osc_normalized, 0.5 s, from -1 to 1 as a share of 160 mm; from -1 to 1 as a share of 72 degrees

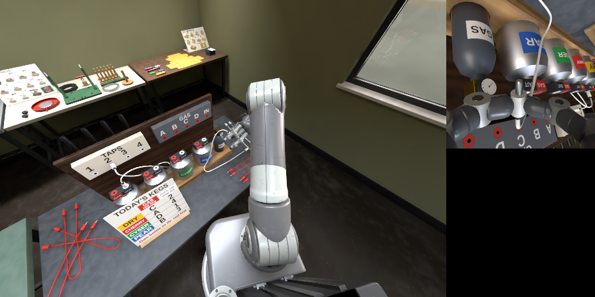R 639 -28 1018, 7 78 -63, -92 29 26, 10, tips 0 -19 158, 30 94 176, 0 13 160, -30 94 176. Base. Camera 15 141 1668, 62 -12 -77, -19 -98 0

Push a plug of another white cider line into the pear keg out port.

[-0.040, 0.316, 0.366, 0.322, -0.104, -0.222, 1.00, 0.000, 0.000, 0.000, 0.000, 0.000, 0.000, 0.000, 0.000, 0.000, 0.000, 0.000, 0.000, 0.000, 0.000, 0.000]
